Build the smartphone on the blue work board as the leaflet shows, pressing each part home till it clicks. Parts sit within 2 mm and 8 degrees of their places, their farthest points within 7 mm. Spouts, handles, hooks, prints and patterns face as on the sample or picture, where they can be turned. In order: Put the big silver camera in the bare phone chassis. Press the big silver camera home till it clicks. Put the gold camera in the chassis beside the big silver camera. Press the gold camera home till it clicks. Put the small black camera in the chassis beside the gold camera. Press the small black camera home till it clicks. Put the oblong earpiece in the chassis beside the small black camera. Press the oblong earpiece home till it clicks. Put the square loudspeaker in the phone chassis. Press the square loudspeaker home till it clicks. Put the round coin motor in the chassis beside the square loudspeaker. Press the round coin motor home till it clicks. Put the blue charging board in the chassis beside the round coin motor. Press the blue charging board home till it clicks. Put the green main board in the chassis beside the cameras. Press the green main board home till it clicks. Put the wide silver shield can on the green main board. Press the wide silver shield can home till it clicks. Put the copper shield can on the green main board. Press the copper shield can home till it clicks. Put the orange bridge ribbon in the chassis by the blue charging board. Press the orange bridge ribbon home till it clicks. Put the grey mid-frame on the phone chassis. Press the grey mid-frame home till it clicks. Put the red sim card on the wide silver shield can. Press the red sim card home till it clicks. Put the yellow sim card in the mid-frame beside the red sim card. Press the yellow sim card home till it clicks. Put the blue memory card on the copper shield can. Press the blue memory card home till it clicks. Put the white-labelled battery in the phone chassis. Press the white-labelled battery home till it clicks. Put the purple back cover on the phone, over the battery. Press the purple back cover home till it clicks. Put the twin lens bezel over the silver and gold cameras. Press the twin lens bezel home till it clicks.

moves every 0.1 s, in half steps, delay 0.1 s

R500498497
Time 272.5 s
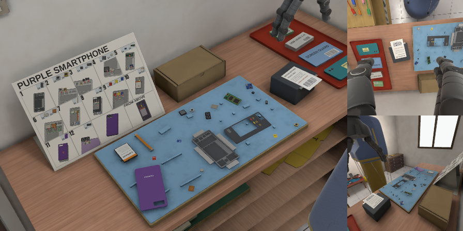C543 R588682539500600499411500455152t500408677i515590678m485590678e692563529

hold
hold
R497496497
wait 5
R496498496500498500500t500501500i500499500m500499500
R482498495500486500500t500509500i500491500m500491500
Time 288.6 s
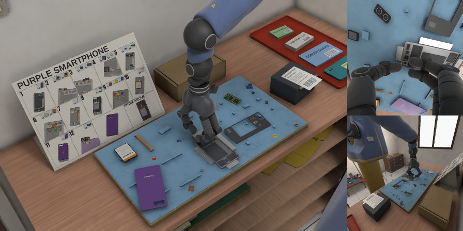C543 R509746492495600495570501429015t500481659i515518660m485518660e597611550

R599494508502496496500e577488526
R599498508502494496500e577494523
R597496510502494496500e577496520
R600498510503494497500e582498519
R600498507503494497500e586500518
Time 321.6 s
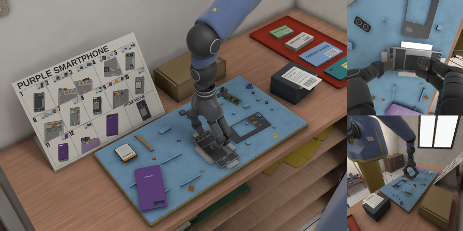C543 R514746488503600496562495422044t500466662i515532662m485532662e590603546

R552494569501500501500t500504498i500489499m500489499
R555496575i500489500m500489500
R556496576503500500500t500503500i500495500m500495500
R555496575503500500500t500507501i500496500m500496500e574494520
R556498574t500505500e575494517
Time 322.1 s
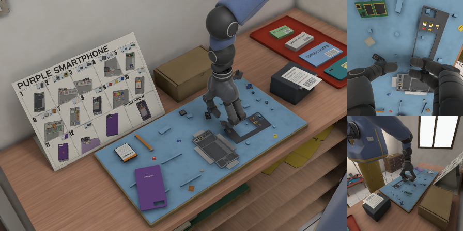C543 R528745509501600497562497422023t500473658i515519660m485519660e611600553

R555500572501500501500t500505500e589520523
R555500575504500502500t500504500e597538527
R556502576t500500499
R555502575t500502499i500497499m500497499
R551502571503500500500t500503500i500499500m500499500
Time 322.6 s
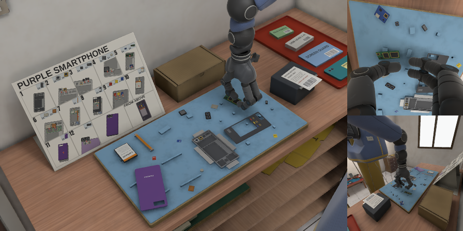C543 R544746531500600498562499422016t500479658i515517660m485517660e636605558

R547506561t500503499i500498499m500498499e576538510
R536508546503498500500t500502500i500501500m500501500
R523508530
R508504512t500500501
hold
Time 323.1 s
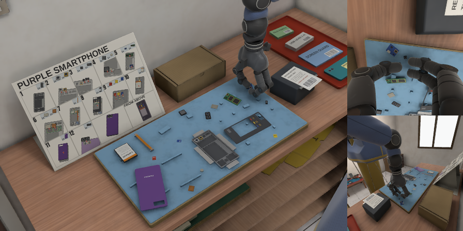C543 R554748545500600500563500422012t500482658i515516660m485516660e648610560

hold
hold
R503506497
R503514497
R500516497501498501500
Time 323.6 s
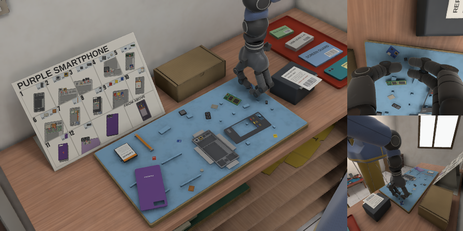C543 R554750545500600500563500422012t500482659i515516660m485516660e647611560

R497512497
R500508497
R500504497
hold
hold
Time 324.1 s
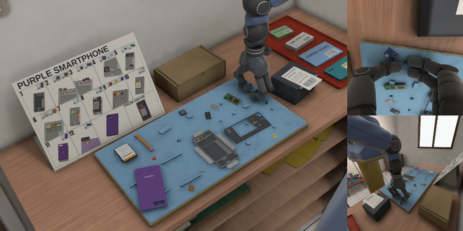C543 R554753545499600500564501423012t500482659i515516660m485516660e647613560

hold
Rt500505500i500495500m500495500
hold
Rt500505500
Rt500504500i500495500m500495500
Rt500504500i500495500m500495500
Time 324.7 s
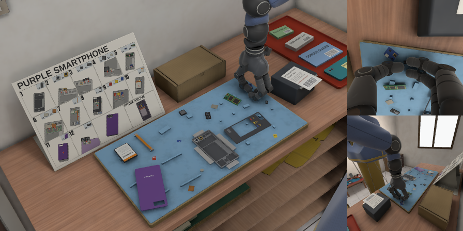C543 R554753545499600500564501423002t500487659i515511660m485511660e647613560

Rt500499500i500501500
Rt500501498i500499498m500501499
Rt500503497i500497497m500501499
Rt500506497i500495498m500498498
Rt500505498i500494498m500497499
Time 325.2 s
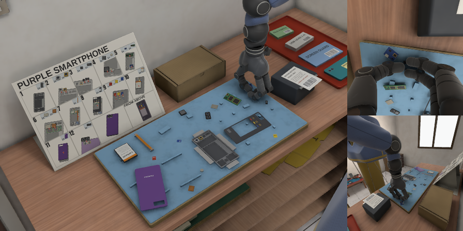C543 R554753545499600500564501423000t500488658i515512660m485508659e647613560

hold
R500496497
R500492497
R500486497
R500482497
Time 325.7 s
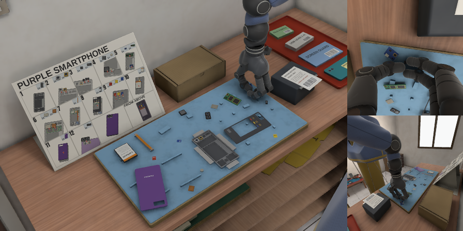C543 R554752545499600500564501423000t500489658i515512661m485506658e648612560

R490476487500502500500
R474472470500506500500
R453474451500508500500e451490497
R437480433499512499500i500492496e424492495
R427484423499514499500e414498494
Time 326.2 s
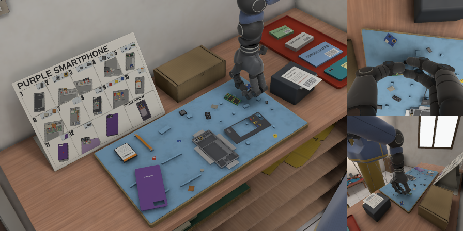C543 R544746535499600500559500419000t500489658i515512661m485506658e637609559

R426490419500514500500e412508492
R426494419500514500500e414512491
R429496419500514500500e413510486
R427498420500514500500e411508482
R426500422500514500500e411512479
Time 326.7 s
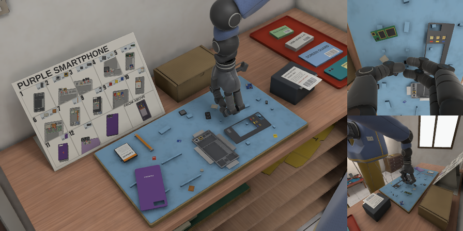C543 R524745513500600500547500412000t500489658i515512661m485506658e611610555

R428504422499514501500e414520477
R434510428499512501500e423522477
R448512442501510501500
R466514461501508501500
R482510478499504501500
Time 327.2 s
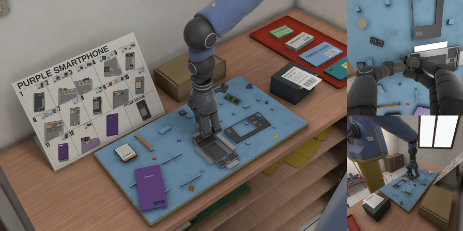C543 R508748496500600500537500407000t500489658i515512661m485506658e590615548

R495504491
R500498497
hold
Rt500503499i500492495
R499502499500498500500
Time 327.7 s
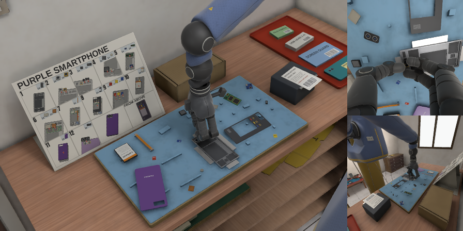C543 R507749495500600500536500407000t500489659i515512661m485506658e590616548

R499508499500496500500
R500510497500496500500
R501506499
R501504499
R500500497
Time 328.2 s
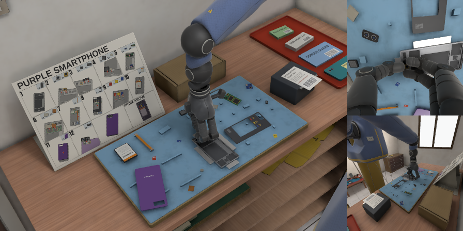C543 R507751495500600499539500408000t500488660i515511660m485506658e589617548

hold
hold
R502500496501494499500
R503500494501490499500
R500500494500492500500
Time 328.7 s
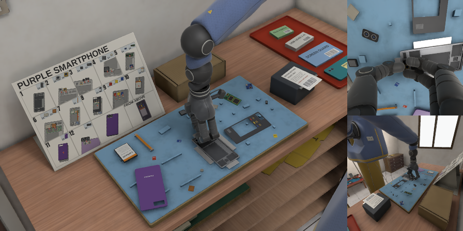C543 R507751495500600500541500409000t500488660i515511660m485506658e589617548

hold
Rt500505497m500499500
hold
Rt500504498i500495497
R500498497t500501499i500498499m500501500
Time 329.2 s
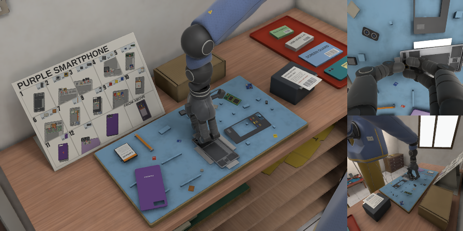C543 R507751495500600500543500410000t500488660i515511660m485505658e589617548

Rt500499500i500501500
R500496497t500497500i500502500m500503500
R500494497t500496500i500504500m500504500
Rt500493500i500508500m500510501
R502494496t500486501i500515500m500518502
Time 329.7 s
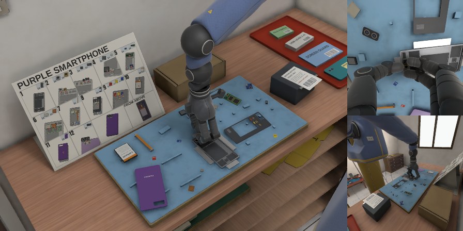C543 R507751494500600500544500410007t500483659i515515660m485510658e589617548

R506490494500496500500t500480501i500521502m500522502
R509486492500494500500t500481504i500520506m500523507
R509488489500492500500t500488504i500513506m500516507
R509494489501492499500
R509498489501492499500e500492500
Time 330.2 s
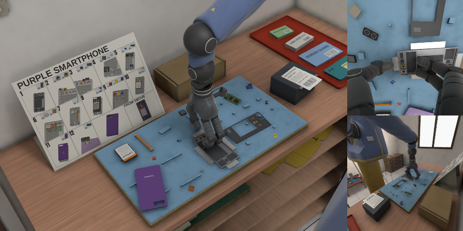C543 R510749493500600500549500413055t500461664i515538666m485538666e590615548

R507498487500492500500
R509496489500494500500
R510498488500494500500
R509498489500492500500t500499501
R509498489500492500500t500499501
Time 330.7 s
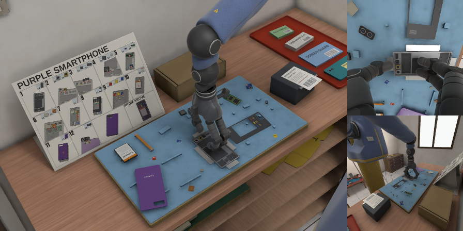C543 R512749490500600500554500416056t500461664i515539667m485539667e590614548

R509498489500492500500
R510498488500492500500
R510498488500492500500
R509498489500494500500
R504500493500496500500
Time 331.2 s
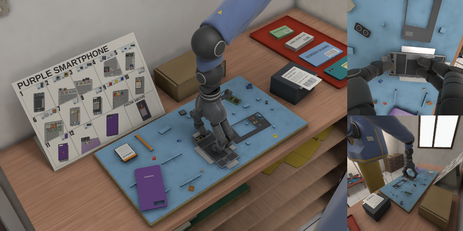C543 R515749488499600500561500420056t500460665i515539667m485539667e591614548

R500502497
R499510499
R499516499
R500524500
R500530500
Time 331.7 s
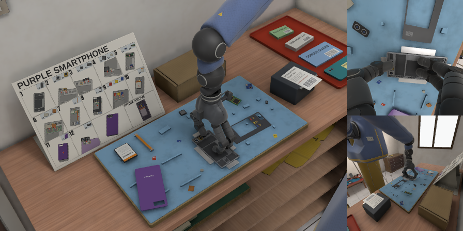C543 R514751488499600500561501421054t500462663i515539666m485539667e590615548

R501530499t500497503
R501526499t500496504
R503510497t500495505
R504494496499500499500i500499503e503494500
R503484494t500495505i500499502
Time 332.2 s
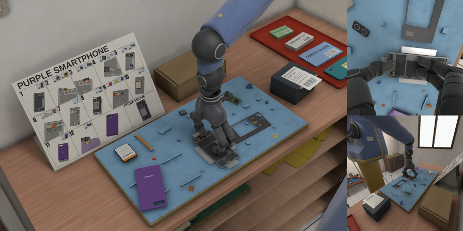C543 R515750488499600501561501421056t500461664i515539667m485539667e590614548

R503478494t500495504
R502482496t500499500i500500499
Rt500502498
R500496497t500503498
hold
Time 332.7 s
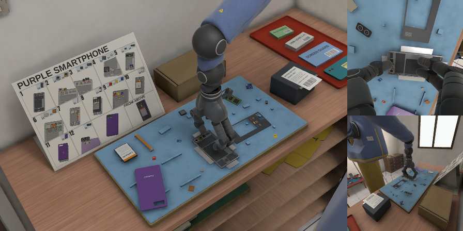C543 R515747488500600500561500421058t500459666i515539666m485539667e591612548

R503496500t500503497i500496494m500496494
R518492513500506500500t500512493i500488494m500488494
R537488528500514500500i500488495m500488495
R561488547500522500500i500490498m500490498e580496529
R576492563500526500500t500504499i500494499m500494499e600496532
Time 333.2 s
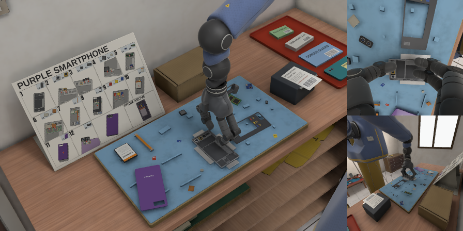C543 R523746495500600500553500415034t500471659i515527660m485527661e601611552

R580494567500528500500i500495500m500494500e605500530
R582496566500530500500t500503500i500495500m500495500e611504527
R582498566501528499500i500500499m500500499e610506523
R580500567501528499500t500506498i500497498m500497498e606506515
R582500566499530499500t500503500i500498500m500498500e613508511
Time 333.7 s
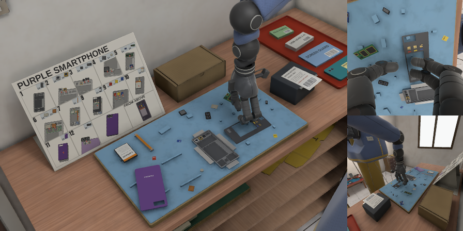C543 R545745514499600500528500404025t500475658i515522659m485522660e632611559

R580502564499528499500t500501500i500500501m500499500e609510507
R575504561501526499500t500506497i500495498m500495498e596510502
R566508555501524499500t500502500i500499500m500500501e585512499
R550510541501518499500t500503499i500497499m500497499
R532508525501512499500t500498502i500502501m500501501
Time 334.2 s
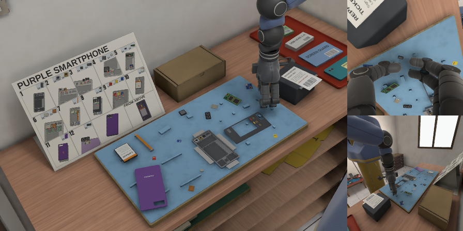C543 R565748531500600500504500400017t500480657i515519659m485518659e658614560

R514504509t500499501i500501501m500501500
R503500500m500502501
R500498497
hold
R500498497
R500506497
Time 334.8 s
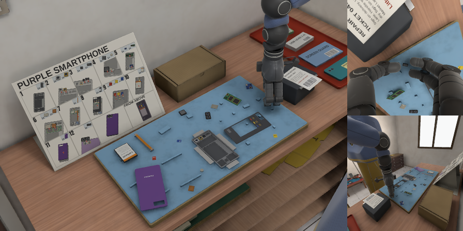C543 R567749532500600500502500400018t500479658i515520660m485520660e660615560

R500512497
R500514497
R500512497
R500508497
R500504497
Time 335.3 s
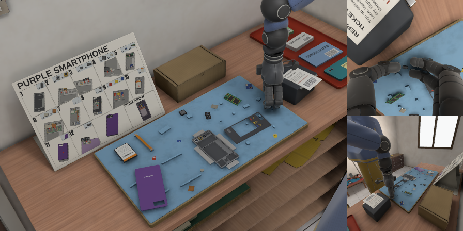C543 R567752532500600500502500400019t500479658i515520660m485520660e659617560

hold
hold
hold
Rt500505500i500495500m500495500
R500498497
Rt500505500i500495500m500495500
